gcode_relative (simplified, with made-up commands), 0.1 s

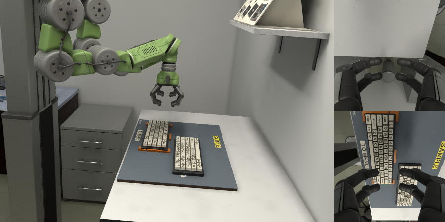R 422 79 160, 0 -5 -100, 100 4 0, 40, tips 18 -28 131, 18 28 131, -18 28 131, -18 -28 131. L 410 482 93, 0 5 -100, -100 0 0, 28, tips 18 22 130, 18 -22 131, -18 -22 131, -18 22 131. Base. Camera 459 -1273 575, -2 95 -31, 100 5 7

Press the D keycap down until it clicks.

M2
